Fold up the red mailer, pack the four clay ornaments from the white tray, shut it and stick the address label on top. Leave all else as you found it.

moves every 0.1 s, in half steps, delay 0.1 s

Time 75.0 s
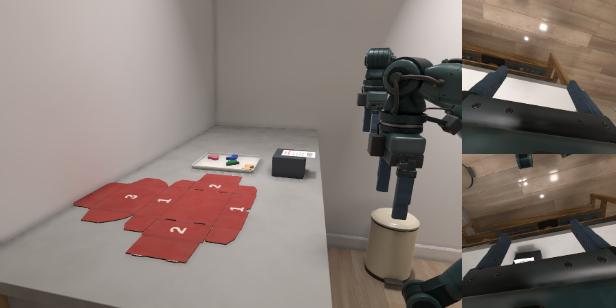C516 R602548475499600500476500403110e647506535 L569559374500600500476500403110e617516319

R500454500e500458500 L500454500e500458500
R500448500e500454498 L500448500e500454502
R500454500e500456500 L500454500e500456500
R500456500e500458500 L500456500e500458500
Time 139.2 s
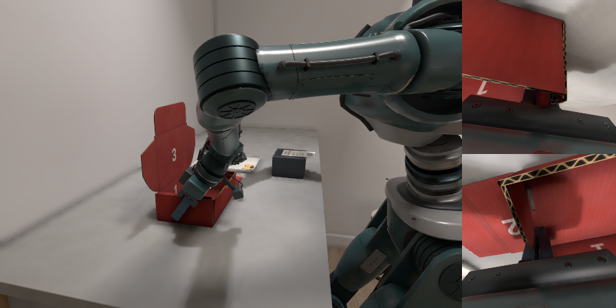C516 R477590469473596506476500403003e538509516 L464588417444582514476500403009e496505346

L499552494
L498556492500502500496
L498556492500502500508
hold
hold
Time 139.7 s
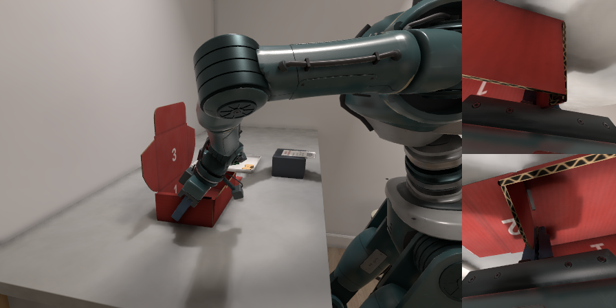C516 R477590469473596506476500403003e538509516 L464588417444582514476500403009e496505346

hold
hold
R504522501499498496517 L496552493501500504505
R506506501
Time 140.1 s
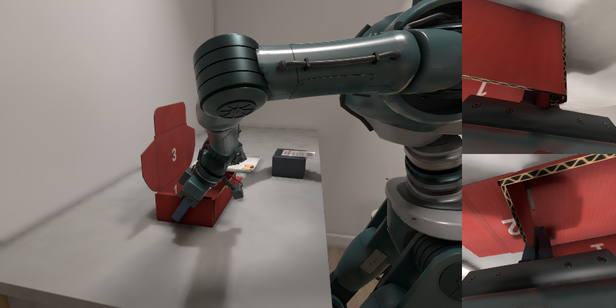C516 R477590469473596506476500403003e538509516 L464589417446583513476500403009e496505346

R512472499
R516432498e511454522
R518412496
R521416495500500498530 L496548493
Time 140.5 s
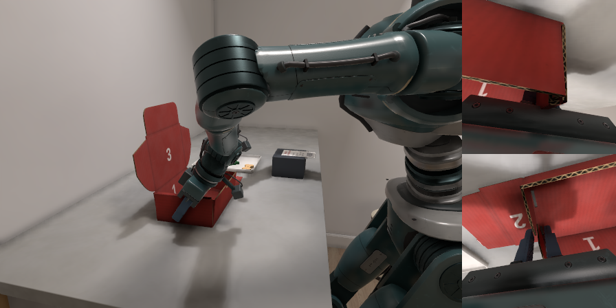C516 R481580469474596506477500403020e540504519 L464589417446583513476500403009e496505346

R537436492499500496500 L497538495
R557460487498502492500 L497526497
R576484483497502488500e516482517 L496510499
R588500482496502484500e516488517 L496498501
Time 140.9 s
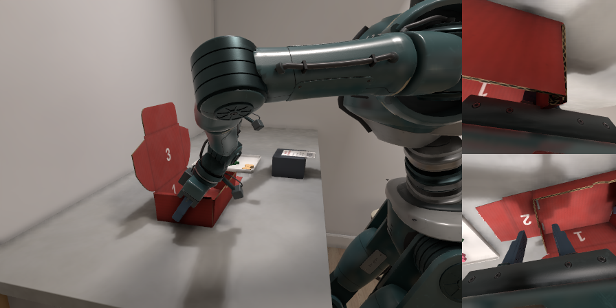C516 R491567466478597505476499403050e544496524 L464589417446583513476500403009e496505346

R582514484496502484500 L496496501
R569528487496502484500 L498498500
R542552495496500484500
R515568503495500485500
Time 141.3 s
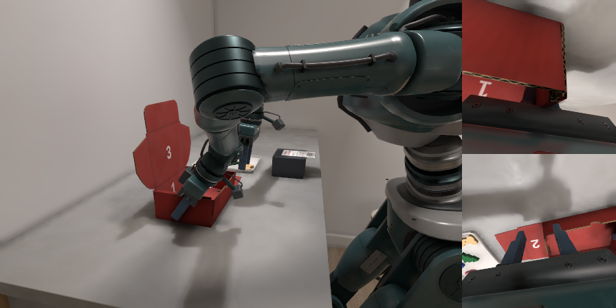C516 R508571463489599503475500403050e546496527 L464588417444582514476500403009e496505346

R487552507495500489500
R469524509499500496500
R467508507
R475504506 L500504500
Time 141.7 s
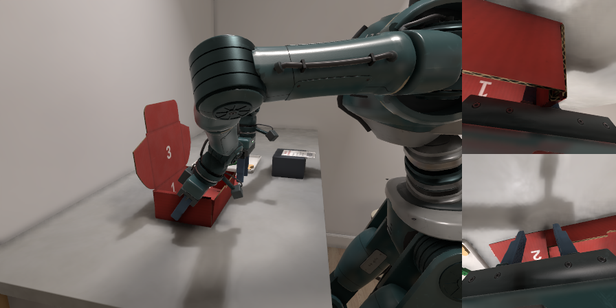C516 R504580465495600501475499403050e545502526 L464588417444582514476500403009e496505346

R486504503 L500510500
L500516500
R498502500 L502526500
L502534498e501518504
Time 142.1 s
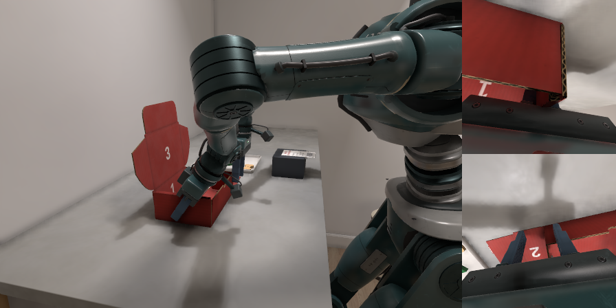C516 R502580465495600501475499403050e545502525 L464588417446583513476500403009e496505346

L503540495
L503544493
L503544493
hold
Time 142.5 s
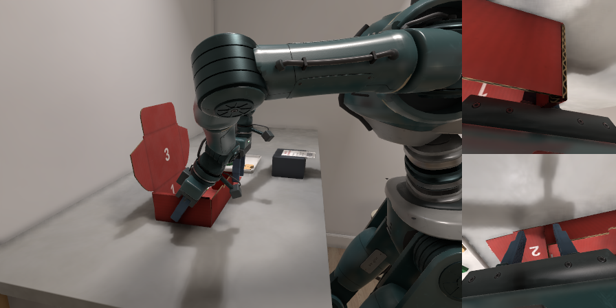C516 R502580465494600501475499403050e544502525 L463589417447584513476500403009e496504346

hold
hold
R496502501
L502546491500500508508
L500550490494500510500
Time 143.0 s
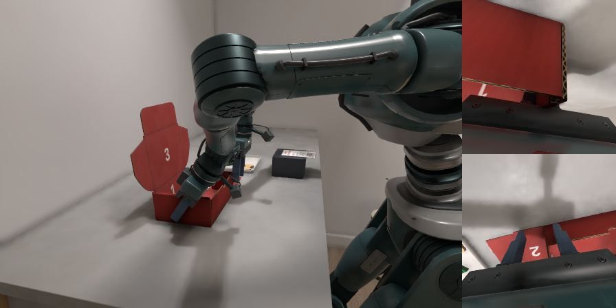C516 R502580465494600501475499403050e545502525 L463589417447584513476500403009e496505346

L500552490492500510500
L500552490
hold
hold
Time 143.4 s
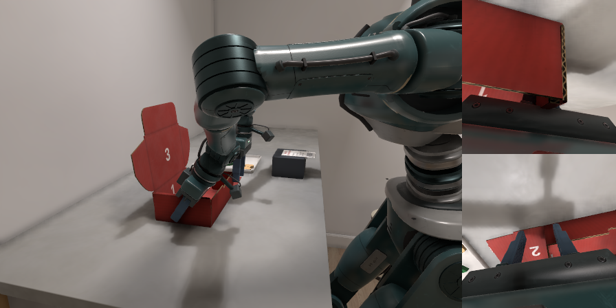C516 R502580465494600501475499403050e545502525 L463589417446584512476498403009e496505347

hold
hold
L498536492500500508510
L497522497501500506500
L494504499502502508500
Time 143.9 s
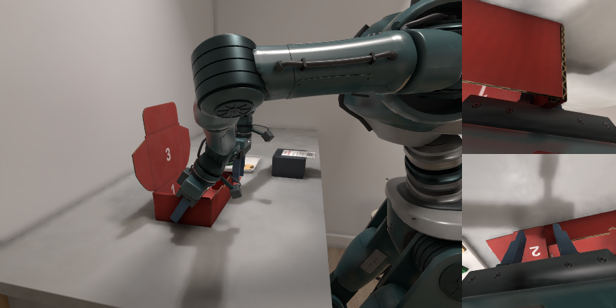C516 R502580465494600501475499403050e545502525 L463589417447584512475499403014e496505347

L492492502504502509500e501494494
L493490504
hold
hold
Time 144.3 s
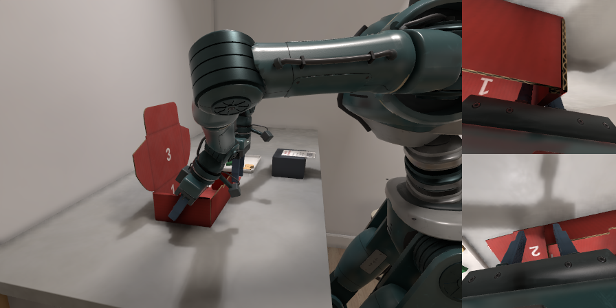C516 R502580465495600501475499403050e545502525 L463588418446583514475500403019e496503346

hold
hold
hold
L502500500
hold
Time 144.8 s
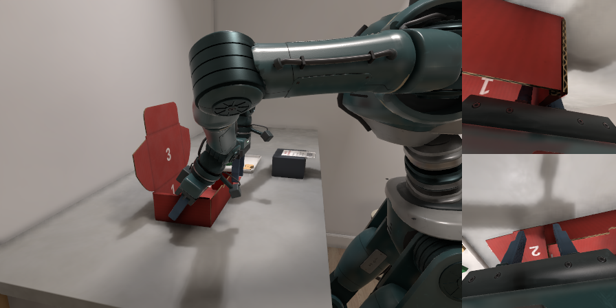C516 R502580465495600501475499403050e545502525 L463588418445582514474500403019e496504346

hold
hold
R520502514 L500506498
R536502531e529490530 L500512498
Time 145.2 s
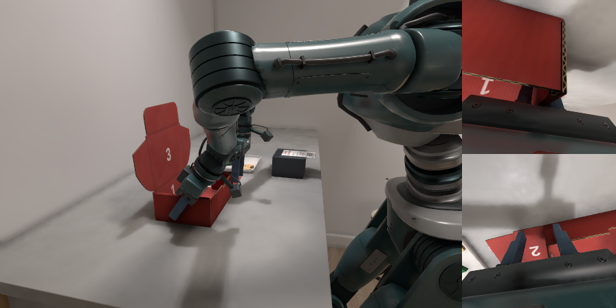C516 R502580465495600501475499403050e545502525 L463587418445582514474500403019e496504346

R529504557 L502518498
R509510576 L503526495
R487516581498500498500 L505536493500500500500
R468516575 L506544490
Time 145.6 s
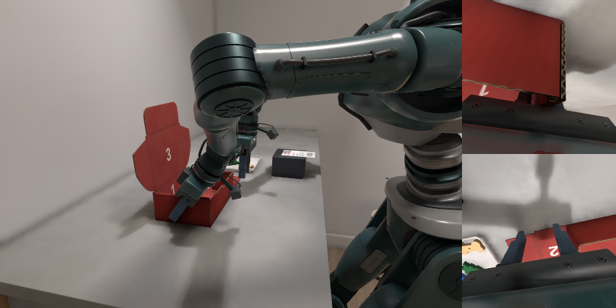C516 R507582479495600500475499403050e553501533 L463588418445582515474500403019e496504346

R449518567495500497500 L506544488
R437520557493500495500 L506542488498500502497
R433520556493500495500 L504540489499500504496
R436520551493500497500e482512486
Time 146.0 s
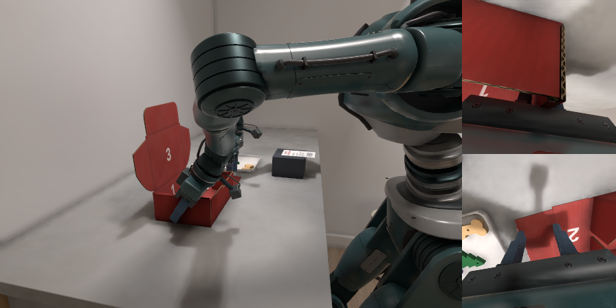C516 R498585492497600496475496403050e557504535 L463589417447584515474501403019e496504346

R451524540496500499500 L502538489500500510497
R472528521498500498500
R488526509 L502540489500500508497
R494518501
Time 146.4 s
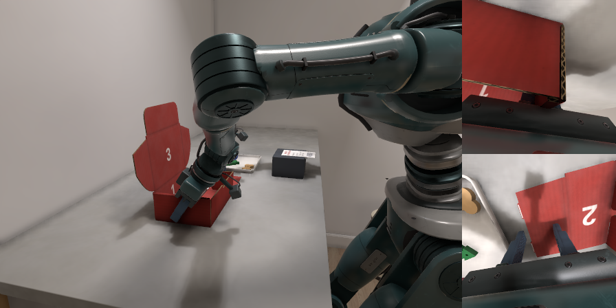C516 R487590501498600492475492404050e553507532 L463589417447584515474501403010e496504346

R498512498 L502540491500500508497
hold
hold
R493510489
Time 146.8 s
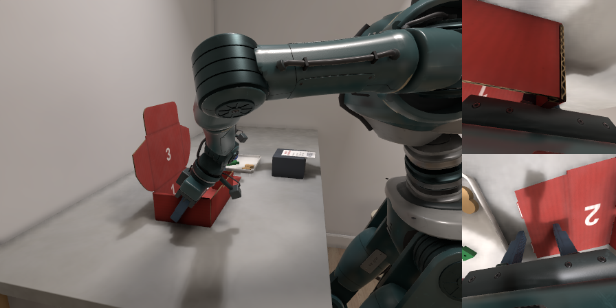C516 R487591501498600493475493404050e552508531 L463589417447584514475500403009e496504346

R487506480 L503540493502500508500
R487506478496498501500
R492506483
R493502489
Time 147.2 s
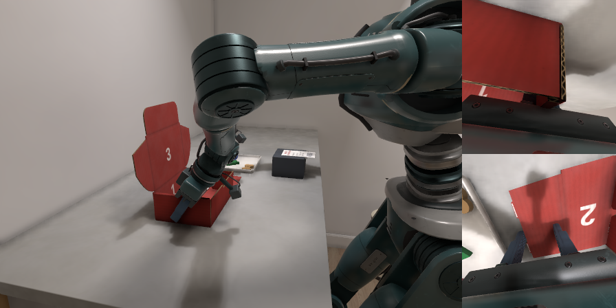C516 R486591499499600494475494404051e551508530 L463589417447584514475500403009e496505346

R493498489
R493490489498498500500
R495482487
R495478485500500500500
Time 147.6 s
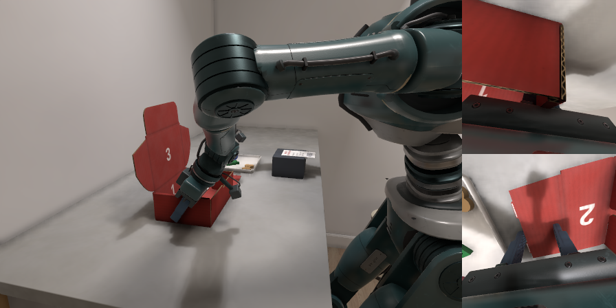C516 R486589499499600494475494403051e551508530 L463589417447584514475500403009e496505346

R494476483502500500500
R493474477
R492474473500500500500
R491476471502500500500e488480490
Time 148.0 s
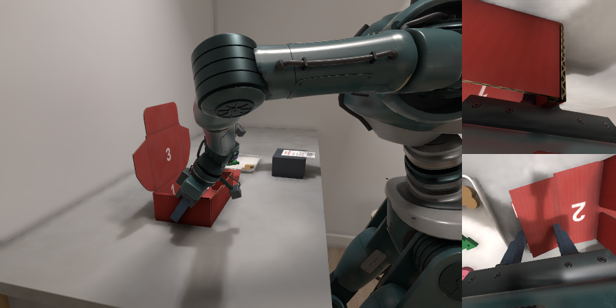C516 R486585498499600497475496403051e550505530 L463589417447584513475500403009e496505346

R491478467
R490482465500498498500
R492486473498498498460 L503540493
R501494512484498504460
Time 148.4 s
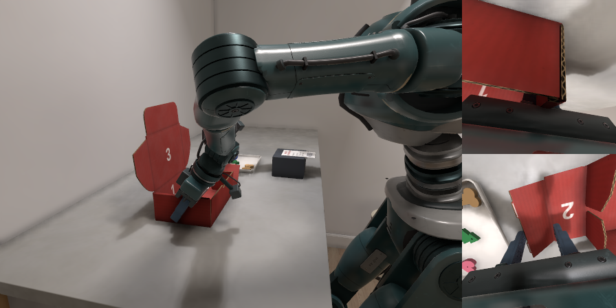C516 R485578494500600500475500403051e548501528 L463589417447584513475500403009e496505346

R512502555469500509460
R516518570463500510460
R514528560467500507500
R509528541477500505500
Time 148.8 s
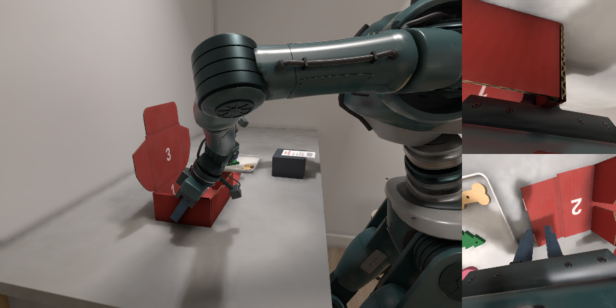C516 R488580504494598479476479405017e558504536 L463589417447584514475500403009e496505346

R504522526484500504500
R502524518486500503500
R501526514488500503500
R500520508492502502500
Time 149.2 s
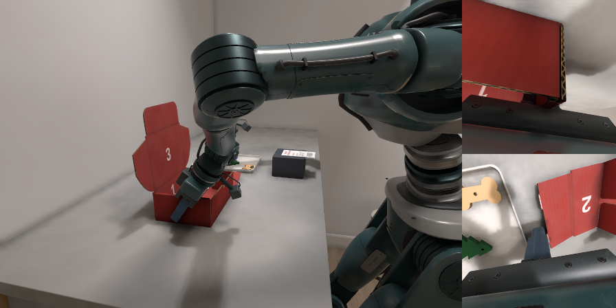C516 R489585510491594467477466409000e564509539 L463589417447584514475500403009e496505346

hold
R498502500
hold
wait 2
R493518489494498501500
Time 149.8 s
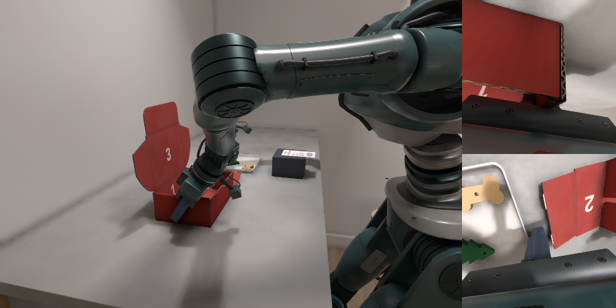C516 R489586510490593465477463410000e565511539 L463589417447584514475500403009e496505346

R491530477488498503500
R490520472486500503500
R488496466486500503500e495502497
R487456460484500504500e499482504
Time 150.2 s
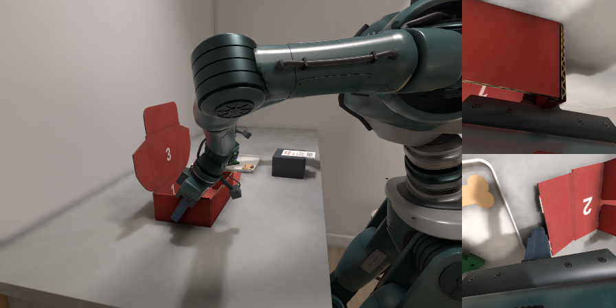C516 R488590507489590458478457413000e564514538 L463589417447584514475500403009e496505346

R484422446484500504540e499476506
R483424440490500500540
R483440444496500499540
R482458438498500500540
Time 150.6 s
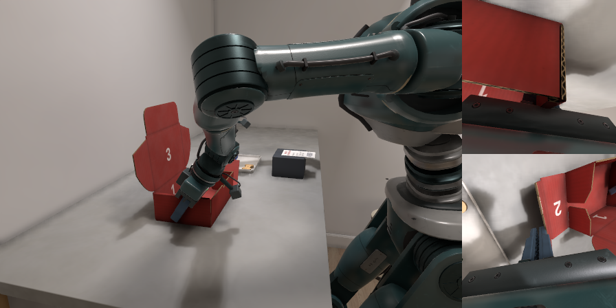C516 R486576497487586450479448417008e564510539 L463589417447584514475500403009e496505346

R479472433500500500540
R477490427500498500540
R478506429500498500536e464498475
R486510456
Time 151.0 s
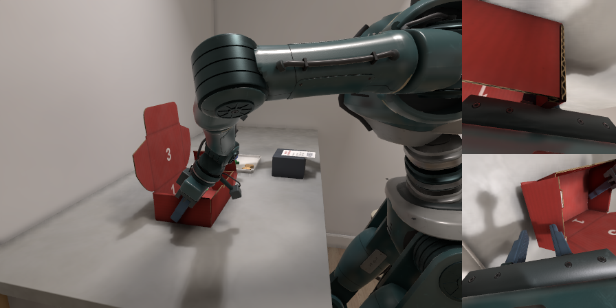C516 R482569483487585450479448417044e559508536 L463589417447584514475500403009e496505346

R493506485
hold
hold
hold
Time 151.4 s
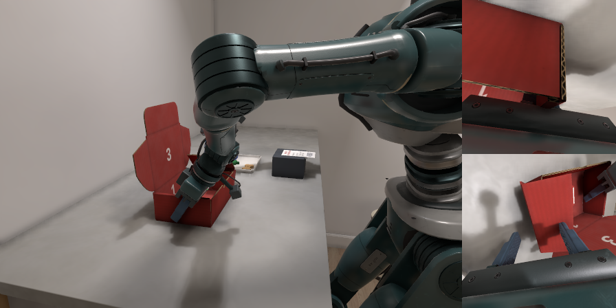C516 R481570477487585450479448417071e555508534 L463589417447584514475500403009e496504346

R491512467502502498495
R484520438503502497500
R483522434510500498500
R485520450514500497481
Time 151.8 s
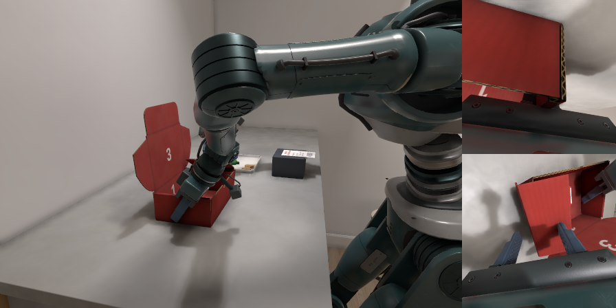C516 R479572471487586451478449417066e552508531 L463589417447584514475500403009e496504346

R491520469521500493500e459484462
R495522489527500494490e464474467
R495524497531500501500
R493530497531500511500
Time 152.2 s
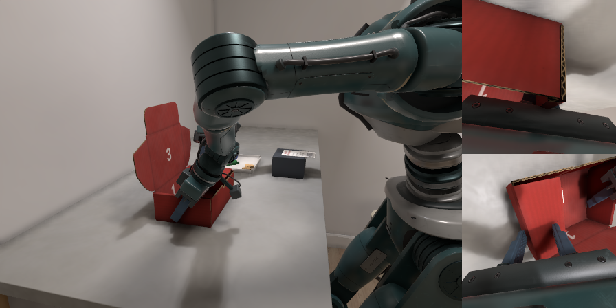C516 R478575464489593465476463410047e544505524 L463589417447584514475500403009e496505346

R492530500531502520500
R492530500530504522500
R490526500526504525500
R490524500525504527500
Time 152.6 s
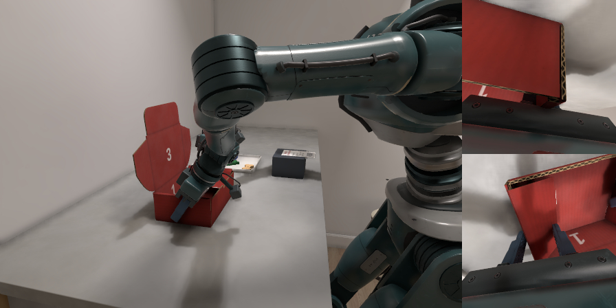C516 R477580464477597488478483404048e540501519 L463589417447584514475500403009e496505346

R488522501523504528500
R488518501521506530500
R486514501517506531500
R486510501515504529490e490512484
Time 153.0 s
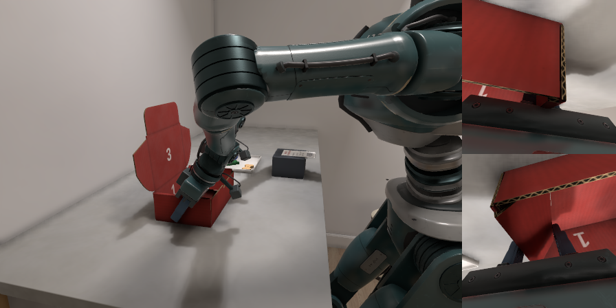C516 R475584465456590507477496403048e537500516 L463589417447584514475500403009e496505346

R491506506508502519486
R496504509501500506490
R497504507498500500490
R499504513500500498490
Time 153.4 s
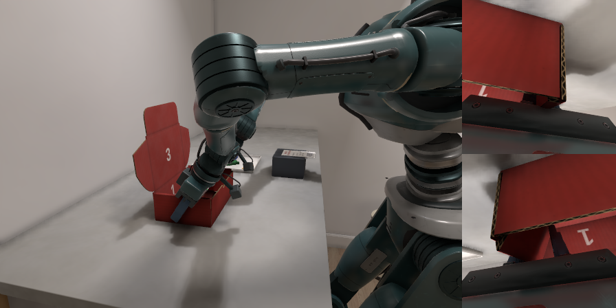C516 R474584467444582514475500403036e537502515 L463589417447584513476500403009e496504346

R499504515500500498490
R499504513500500500490
R498504511500500500490
hold
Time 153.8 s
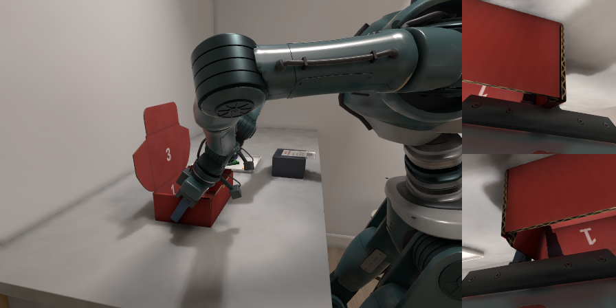C516 R475585468444582514475499403020e538502517 L463589417447584513475500403009e496504346

hold
hold
R497504503502502498497
hold
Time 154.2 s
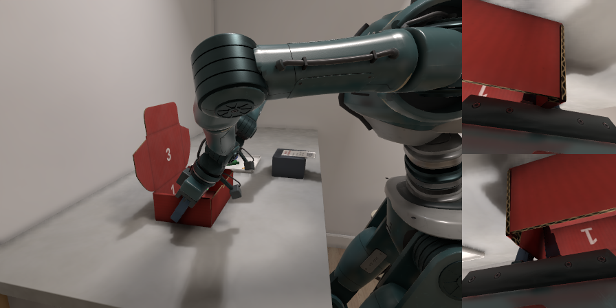C516 R475585469444582513476499403018e538502517 L463589417447584513475500403009e496504346

R495502503500500500500
hold
hold
hold
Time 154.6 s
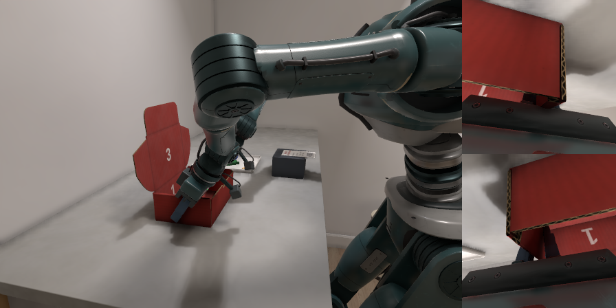C516 R475585469444582514475499403017e538502517 L463589417447584514475500403009e496504346

hold
hold
hold
R494504501500500500496
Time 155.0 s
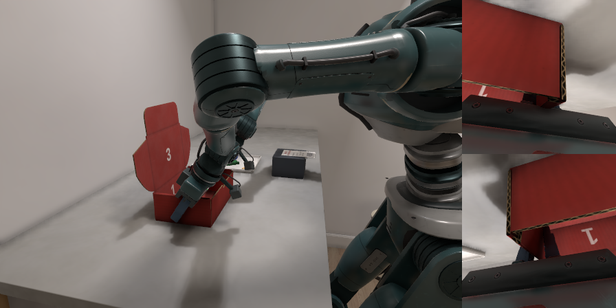C516 R475585469444582514475499403016e538502517 L463589417447584514475500403009e496504346

hold
hold
hold
hold
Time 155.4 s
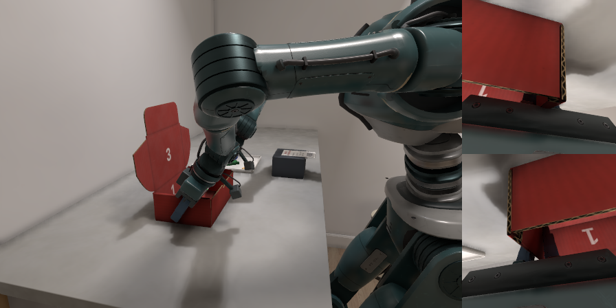C516 R475585469444582514475499403015e538502517 L463589417447584513475500403009e496504346

R496502501500500500496
R496504501
R496514501
R496524501
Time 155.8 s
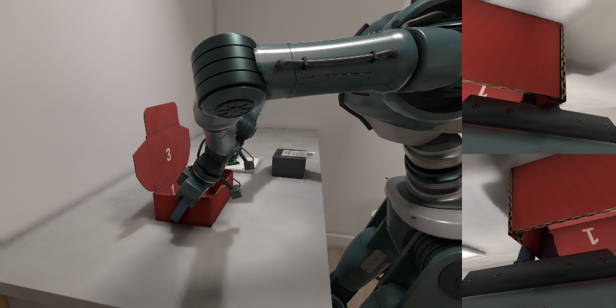C516 R475585469444582514475500403013e538502517 L463589417447584513475500403009e496504346

R497534503500500498497
R497544503500500498497
R498544502500500498497e496520493
R498546502e496518493
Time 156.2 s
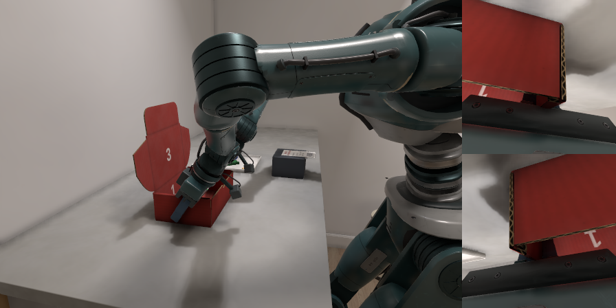C516 R475587470443581515475500403011e538504517 L463589417447584513475500403009e496504346

R498546500498498498497
hold
hold
R498528500500498500513 L501528496
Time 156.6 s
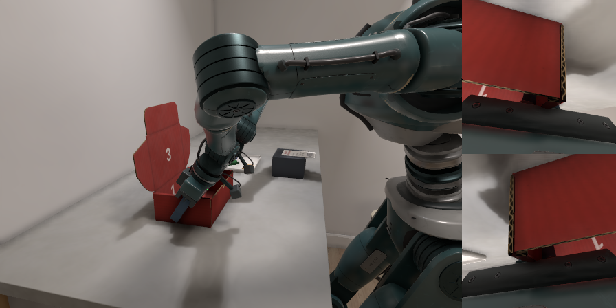C516 R475588470444582515474500403009e538503516 L463589417447584513475500403009e496505346

R500510500 L500516498
R510476498 L498506498
R523438493498500502500e511460520 L498496498
R527420492497500497500e514444517 L498494498
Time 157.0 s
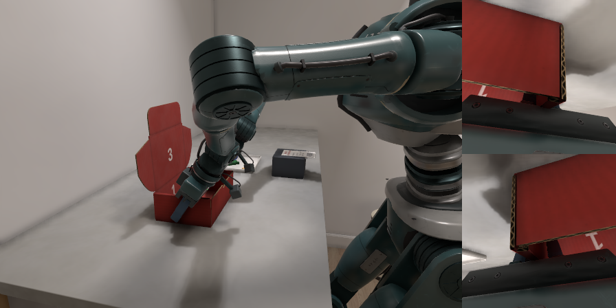C516 R476586470446583514475500403022e539502518 L463589417447584513475500403009e496505346

R525426492497498488500e513444513 Le500496500
R521438495495498479500e512450510
R519450502494500473540
R511476539495504479540 L500508500
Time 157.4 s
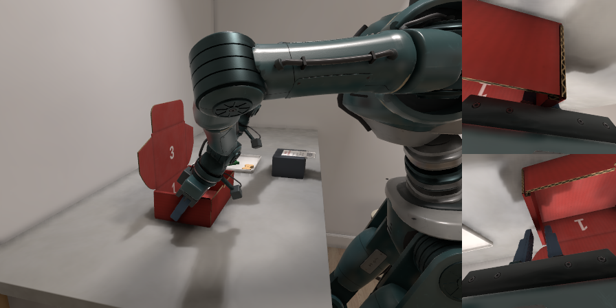C516 R482570468453587512475500403022e542490521 L463588417445582514475500403009e496504346

R501500578495506487539 L500514500
R497514597496506493500 L500522498
R495516597499506494500e541502538 L499532496
R497516595498508492500 L499542494
